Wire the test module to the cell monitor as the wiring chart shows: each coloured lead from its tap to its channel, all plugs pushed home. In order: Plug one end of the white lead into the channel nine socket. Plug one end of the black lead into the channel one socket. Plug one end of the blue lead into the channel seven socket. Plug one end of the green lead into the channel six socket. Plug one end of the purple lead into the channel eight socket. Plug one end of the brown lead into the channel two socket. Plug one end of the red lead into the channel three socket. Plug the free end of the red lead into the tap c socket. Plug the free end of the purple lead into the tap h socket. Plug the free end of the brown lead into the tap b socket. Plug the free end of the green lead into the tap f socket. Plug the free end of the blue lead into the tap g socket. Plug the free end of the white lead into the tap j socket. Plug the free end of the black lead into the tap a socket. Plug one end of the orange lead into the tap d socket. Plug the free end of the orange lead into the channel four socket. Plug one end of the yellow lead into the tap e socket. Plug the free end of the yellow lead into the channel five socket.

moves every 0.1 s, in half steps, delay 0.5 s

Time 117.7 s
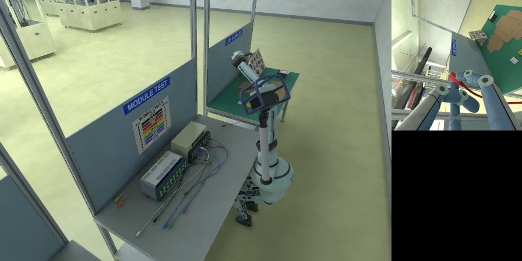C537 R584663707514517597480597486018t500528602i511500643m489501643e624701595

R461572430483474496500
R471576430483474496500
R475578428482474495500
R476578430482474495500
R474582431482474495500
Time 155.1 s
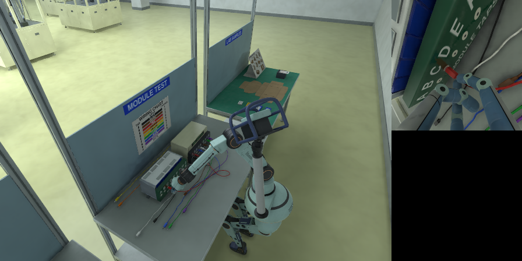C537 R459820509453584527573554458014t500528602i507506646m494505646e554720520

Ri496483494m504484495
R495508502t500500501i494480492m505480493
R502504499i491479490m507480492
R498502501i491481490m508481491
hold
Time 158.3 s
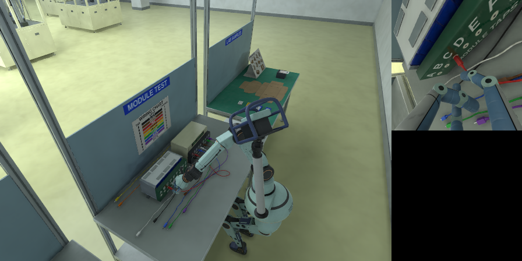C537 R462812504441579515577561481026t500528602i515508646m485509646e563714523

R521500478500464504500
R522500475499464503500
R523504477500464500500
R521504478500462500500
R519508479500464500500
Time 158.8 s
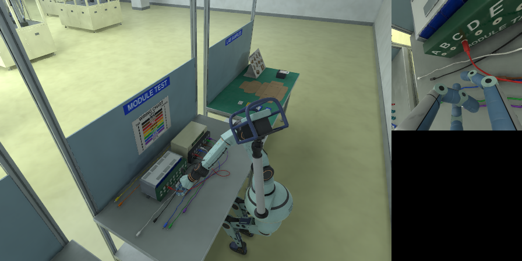C537 R468811497434575496575566508026t500528602i515508646m485509646e570710526

R517512479501464497500
R516516478503462497500
R517518479502464495500
R516518482502464495500
R514520483502464495500
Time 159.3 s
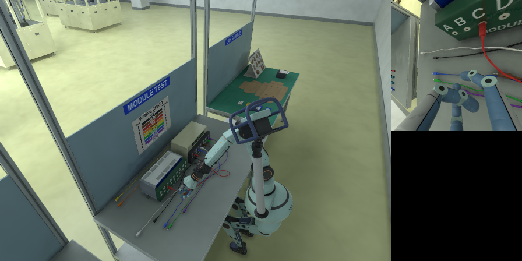C537 R474811490438574474566568533026t500528602i515508646m485509646e573708529

R511522484501464493500
R511524484503466492500
R512530484504470494500
R512534484502478495500
R509538490501488497500
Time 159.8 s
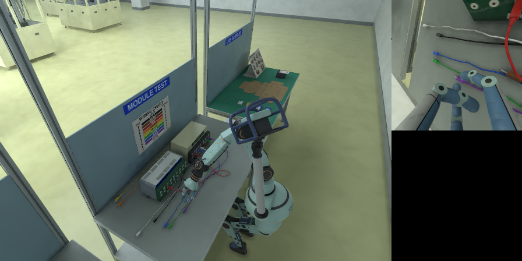C537 R479816484452576457553564555026t500528602i515508646m485509646e570710530

R505538496
R502524499
hold
hold
hold
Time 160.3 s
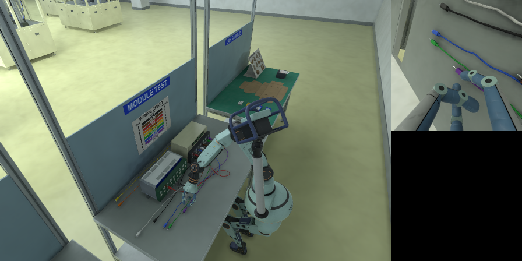C537 R482824480469580449540560569026t500528602i515508646m485509646e562714529

R497504497499498498500
R493510494497496499500
R490514491
R490516487
R495514489
R498510496
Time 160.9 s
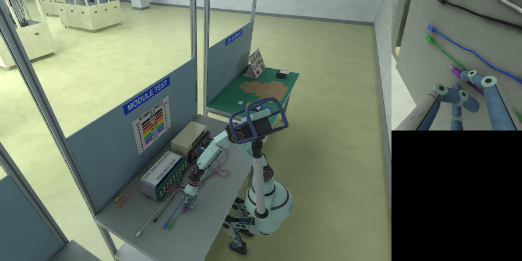C537 R483828480469580449540560570026t500528602i515508646m485509646e559716528

R500506500
hold
Rm501501500
Rm501501501
Rm501502501
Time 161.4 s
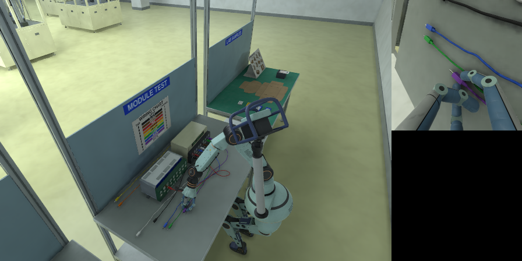C537 R480832477471580447539561570025t500528602i515507646m485509646e555719527

R500506500
Rm500503501
R499506498i501503501m500505501
Rm499506501
Rm498507501
Rm498508501
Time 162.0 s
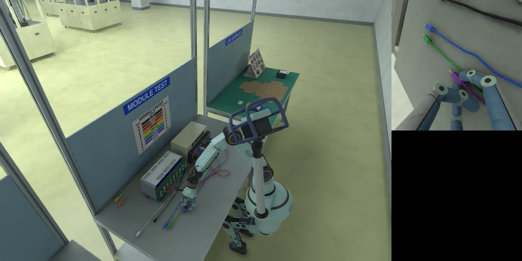C537 R481832477470580447539561570024t500528602i514506645m486507647e555719527

Rm497509501
R502502499
R502498499m497509502
Rm496507503
R500500500m497503504
Rm497499503
Rm497496503
Rm497494501
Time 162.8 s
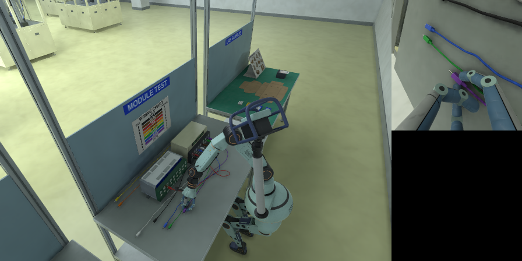C537 R480832477470580447539561569025t500528602i514506645m485510646e555719527

R500506500m498494499
R500506500m501497498
Rm502502498
R499504498m502504499
hold
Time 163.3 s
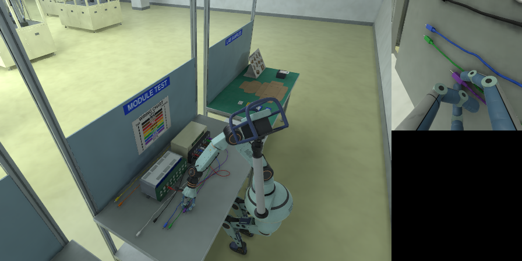C537 R481831477470580447539561569026t500528602i515508646m484509648e556719527

hold
Ri490496499m510495499
Ri484492490m517491490
Ri483492489m517491490
Ri483495490m517494490
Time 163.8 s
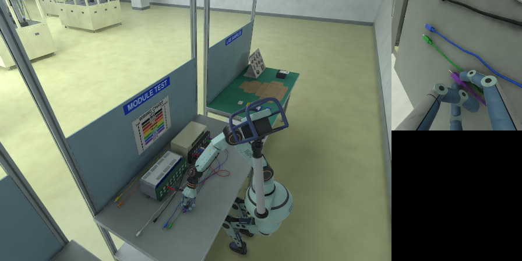C537 R480832477470580447539561570024t500528602i514507645m485507647e555719527

Ri484500493m517498492
hold
Rt500500498
hold
Rm517497492
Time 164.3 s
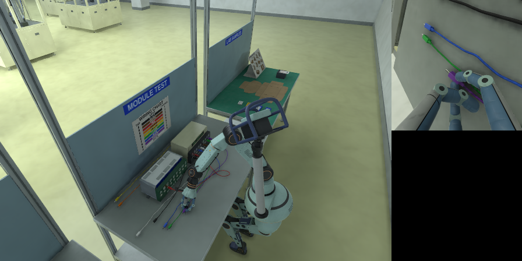C537 R480832477471580447539560570018t500528602i510499643m488501645e555719527

hold
hold
Rt500500501i481496489m518495490
Rm519495489
Rt500500502i481497489
hold
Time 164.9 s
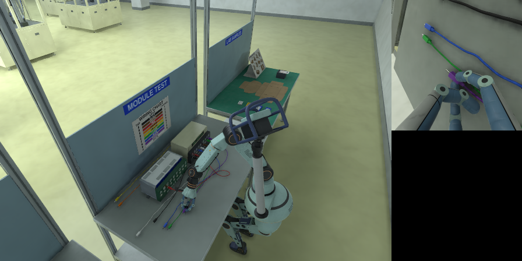C537 R480832477471580447539561570018t500528600i510500643m488502645e555719527

hold
Rt500500498
hold
hold
hold
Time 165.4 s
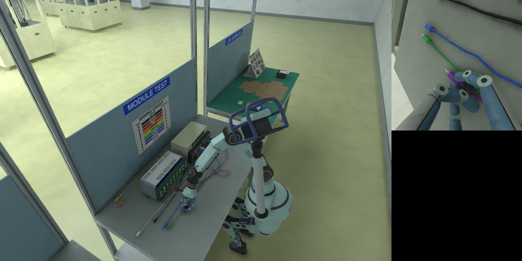C537 R480832477471580447539561570017t500528602i510499643m488501645e555719527

hold
R506476504
R512454512500502500500
R517450530500512500500
R517456543498526501500
R515462548497534503500
R515466548499536503500
R515472550499538503500
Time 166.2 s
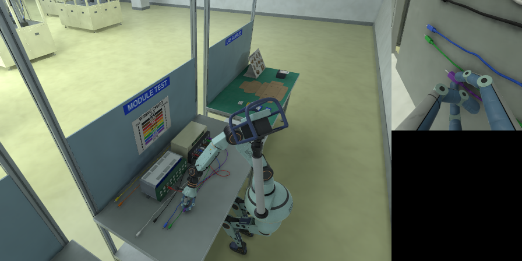C537 R481829478470580447539561569018t500528600i510499643m488501645e556718527

R513476551499538503500
R513480551501538502500
R512484552501538502500
R512488552500538500500
R511490554500538500500
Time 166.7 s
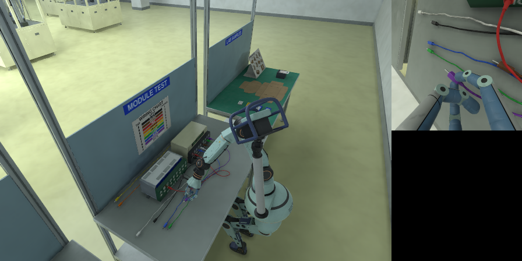C537 R485818490456578456555563555017t500528600i510499643m488501645e571709531

R508494553500538500500
R508498553501538497500
R506500554501538497500
R505500552500538496500
R505502552500538496500
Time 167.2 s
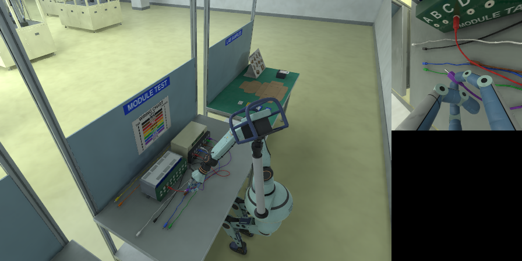C537 R488813505442577473570564532018t500528600i510499643m488501645e584705534

R505502552500538496500
R503500551500538496500
R501500552500540496500
R501502552501540493500
R498504551501538493500
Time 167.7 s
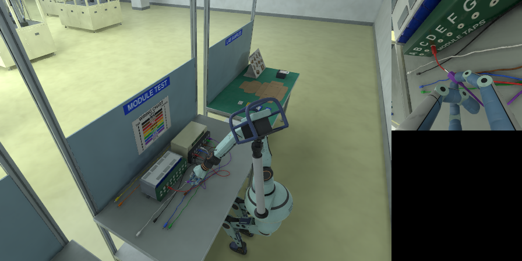C537 R490812520437578495578563505017t500528600i510499643m488501645e589703534

R496506550499538494500
R493508549499536494500
R487518551499526494500
R483526551499516498500
R481532537500508500500
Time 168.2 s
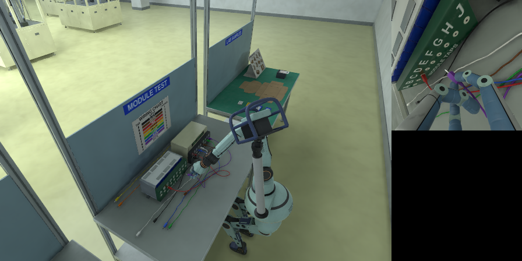C537 R490813535444581516577559476018t500528600i510499643m488501645e589703534

R483532521
R488520507
R495506502
hold
hold
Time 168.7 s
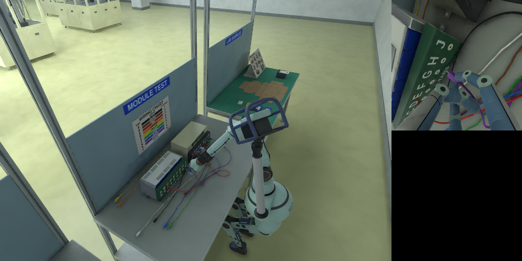C537 R488818549452584527572555457017t500528600i510499643m488501645e581706535

R493500503
R487498506499500498500
R488500507
R492500506
R493500503
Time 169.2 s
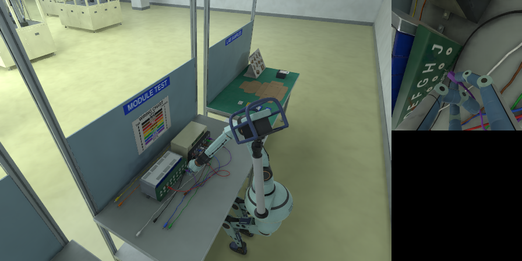C537 R485821550452583528572555457018t500528600i510499643m488501645e576708535

R493500503
R495500504
hold
hold
hold
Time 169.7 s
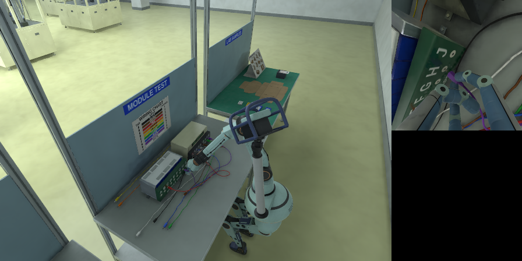C537 R483821552453584528572554457017t500528600i510499643m488501645e574708536

R493498503
R487498506
R486498508
R486498508
R484498509
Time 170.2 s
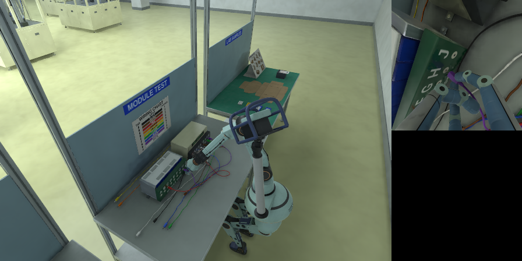C537 R482821552453584528572554457017t500528600i510499643m488501645e574709536

R482498510501500502500
R481498511
R481500511
hold
hold
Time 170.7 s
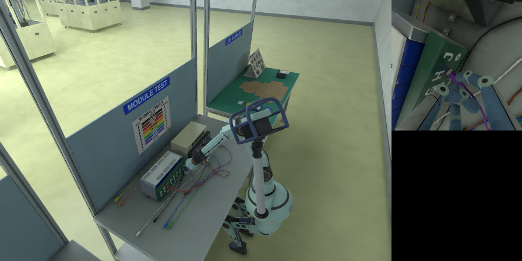C537 R480821553453584527572554457018t500528600i510501643m488503645e572709536

R498502501
R507504495
hold
R501502497
hold
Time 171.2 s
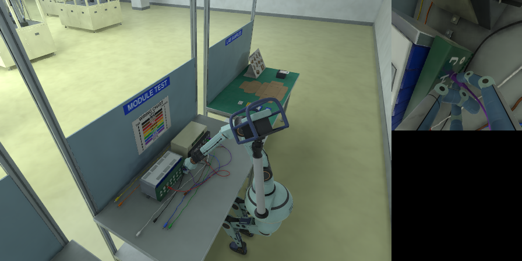C537 R478820554453584528572554457018t500528600i510503644m488506646e571710536

R500500500
Ri501503499m500501498
Ri508505499m492505499
Rt500500501
Ri508505499m491506500
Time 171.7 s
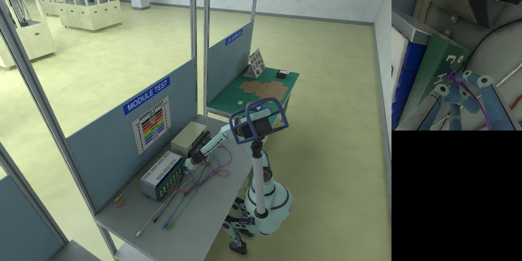C537 R479821554453584528572555457018t500528600i510499643m488502645e571710536

Rt500500502i505505503m499503502
Ri500504504m503501502
Ri496502503m506500502
Ri496501502
hold
hold
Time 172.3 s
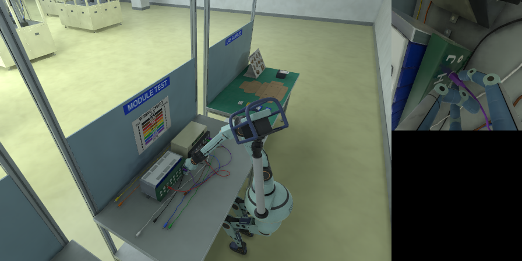C537 R479821554453584528572555457028t500528601i517504641m480507644e572710536

R506478493
R511458484500498500500
R511462480502486504500
R506476478503472507500
R503486477504466509500
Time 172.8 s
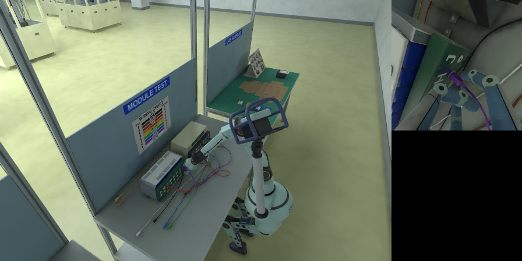C537 R479821554453584528572555457027t500528603i516508646m484508647e572710536

R505490476504466509500
R504492474504464509500
R502494475503464507500
R500494476501466506500
R500496476501468506500
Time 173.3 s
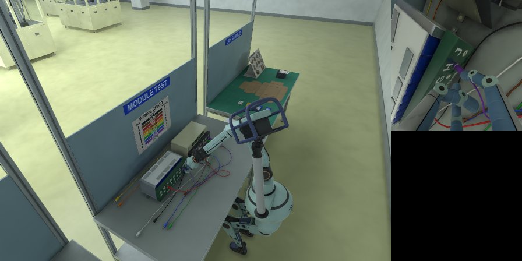C537 R481814550448582524574557465026t500528603i516508646m485508647e579706536

R502500475502468504500
R504502474501466502500
R501500473501464502500
R501500473500462500500
R500504474500462500500
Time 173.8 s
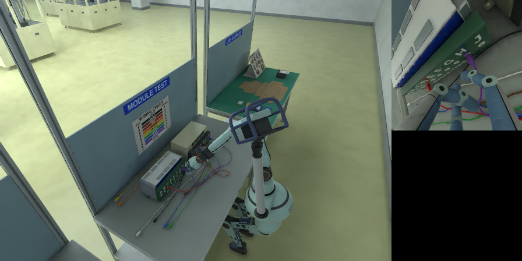C537 R481811543436577508576564492026t500528603i516508646m485508647e584705536

R500506476500464500500
R500508476499464498500
R499510477500464496500
R499512478500464496500
R497514479500464496500
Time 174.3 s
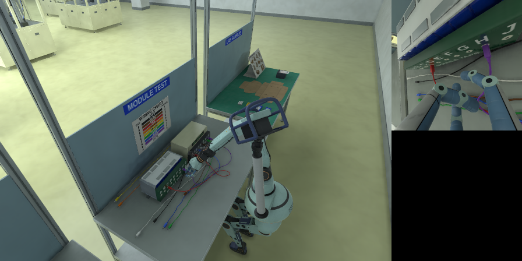C537 R481811535435575488573566518026t500528603i516508646m485508647e585705536

R498516481500464496500
R499516483501464493500
R499522483501468493500
R499528483502472495500
R498534486500482496500
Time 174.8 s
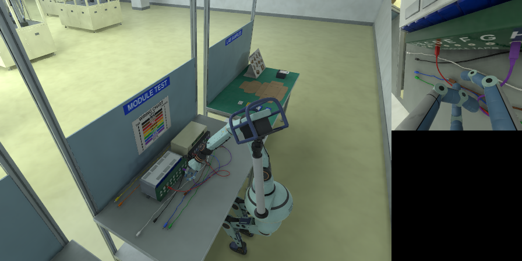C537 R482813528444577468564564542026t500528603i516508646m485508647e579707538

R499536492499494498500
R501528497
hold
hold
hold
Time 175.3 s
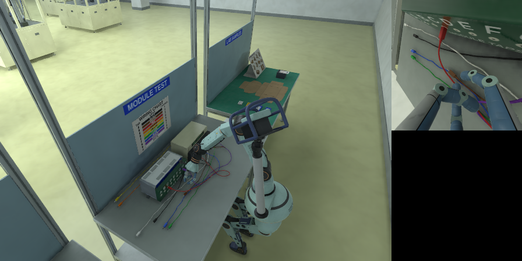C537 R482819522461580454551560561026t500528603i516508646m485508647e569711540

Ri504503501m495503500
hold
hold
hold
Ri501501500
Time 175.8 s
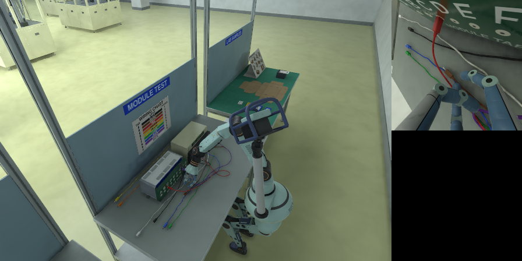C537 R482825521463580453550560562026t500528603i516508646m485508647e565714541

hold
hold
hold
hold
R498510501
R498522501
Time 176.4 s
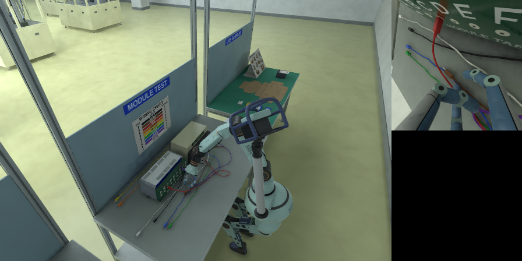C537 R482825521463580453550560562033t500528603i519511647m480511647e565714541

R497526499
R501524497
R508516492501502502500
R514506487
R519502483500500500500
R519500483
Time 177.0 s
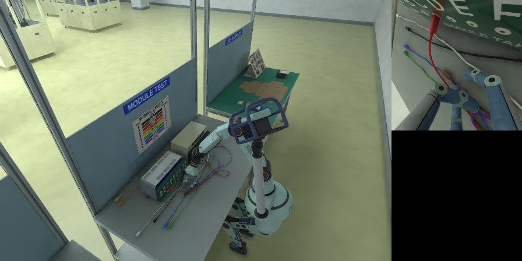C537 R481827522463580453550560562033t500528603i520511647m480511647e564715541

R511500480
R504500479
R495502478
R489502479
R490502487
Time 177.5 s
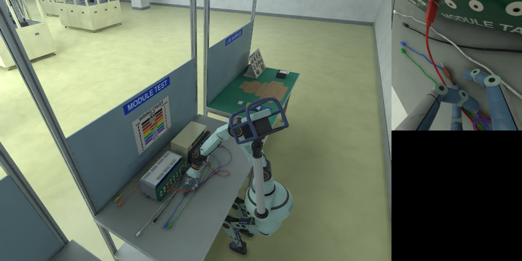C537 R484830519462580453550560562033t500528603i520511647m480511647e563715541

hold
hold
hold
R502494499500502500500
R501488497500506500500
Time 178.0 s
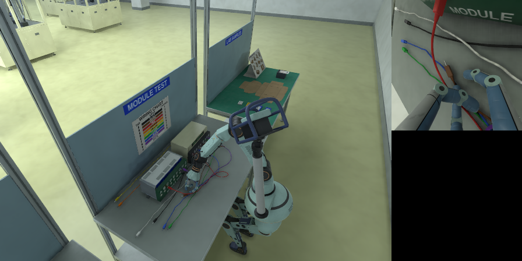C537 R484831513462580453550560562033t500528603i520511647m480511647e563715539

R504490494498518501500
R508496492498530501500
R510500493501536502500
R509500492503538501500
R509500492500538500500
R509500492500536500500
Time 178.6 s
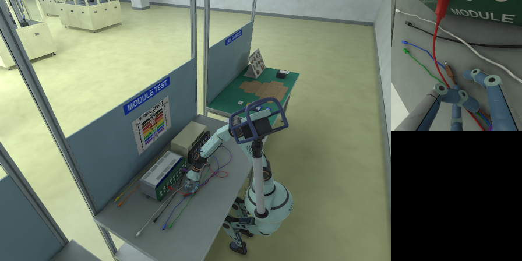C537 R484829513461580454552560561033t500528603i520511647m480511647e564714539

R507500497500522500500
hold
hold
hold
R495502498500486500500
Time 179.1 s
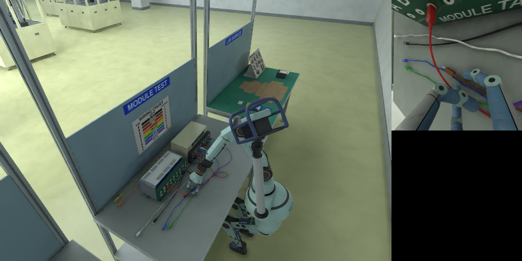C537 R486829511448579468568561541033t500528603i520511647m480511647e570710535

R491504495500472500500
R491506495502466499500
R490504493502468499500
R490504491499478498500
R489504490499486498500
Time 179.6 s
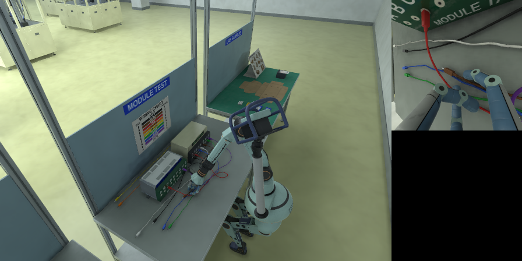C537 R487829511445579473572561535033t500528603i520511647m480511647e571710534

R486502489
R485502487
R485504487
R486506489
hold
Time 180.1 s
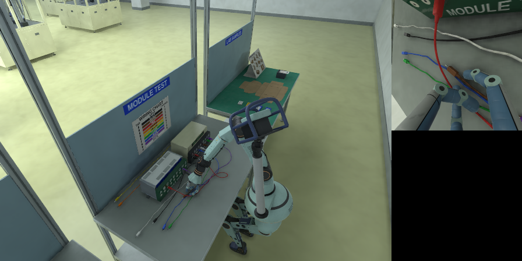C537 R484830509454580461561560552033t500528603i520511647m480511647e566712536

hold
R500500500
hold
hold
hold
